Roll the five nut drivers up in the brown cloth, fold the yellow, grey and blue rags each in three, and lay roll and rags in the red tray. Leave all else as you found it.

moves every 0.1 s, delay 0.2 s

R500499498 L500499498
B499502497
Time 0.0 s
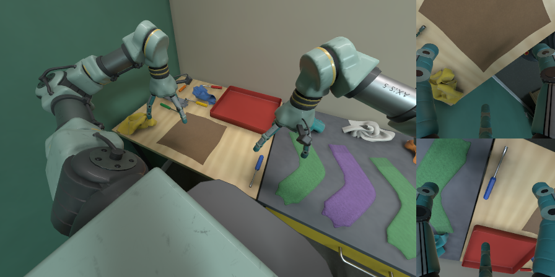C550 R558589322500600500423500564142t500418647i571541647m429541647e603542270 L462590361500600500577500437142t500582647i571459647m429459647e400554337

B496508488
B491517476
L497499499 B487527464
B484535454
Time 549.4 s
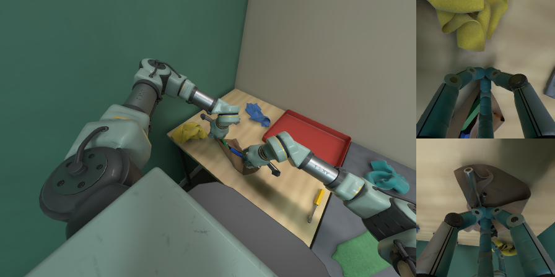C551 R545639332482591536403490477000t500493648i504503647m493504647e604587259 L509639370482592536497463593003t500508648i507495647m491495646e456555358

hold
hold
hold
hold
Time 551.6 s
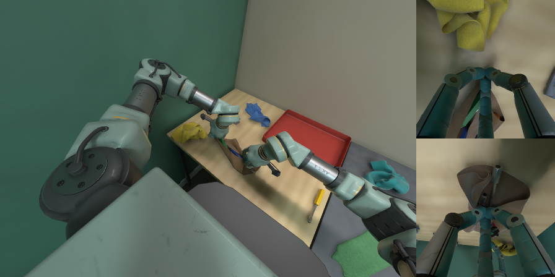C551 R545639332482591536403490477000t500493648i504503647m493504647e604587259 L509639370482592536497463593003t500508648i507495647m491495646e456555358

hold
hold
hold
hold
hold
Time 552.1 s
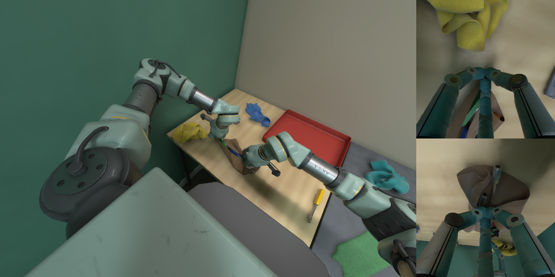C551 R545639332482591536403490477000t500493648i504503647m493504647e604587259 L509639370482592536497463593003t500508648i507495647m491495646e456555358

hold
hold
hold
hold
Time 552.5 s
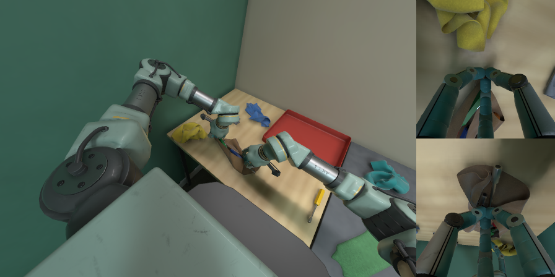C551 R545639332482591536403490477000t500493648i504503647m493504647e604587259 L509639370482592536497463593003t500508648i507495647m491495646e456555358

R499498503 L499498503
R497497508 L498497508
R496496512 L497496513
R496497513 L497496514
R496497514 L497495514
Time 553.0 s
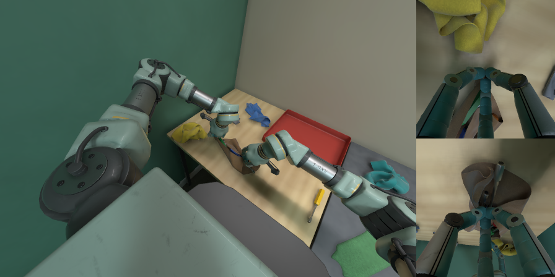C551 R545638334482591536403490477000t500493648i504503647m493504647e603587260 L508639372482592536497463593003t500508648i507495647m491495646e456555358

R496496514 L497495514
R496495514 L496495514
R495494514 L495495514
R495494514 L495494513
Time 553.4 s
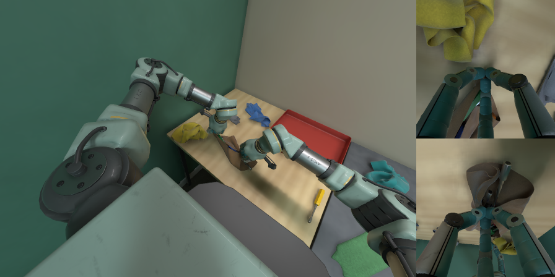C551 R543638339482591536403490477000t500493648i504503647m493504647e600586263 L507638377482592536497463593003t500508648i507495647m491495646e454554357

R495493513 L495493512
R497491511 L495492511
R497488509 L495490509
R498486506 L496487506
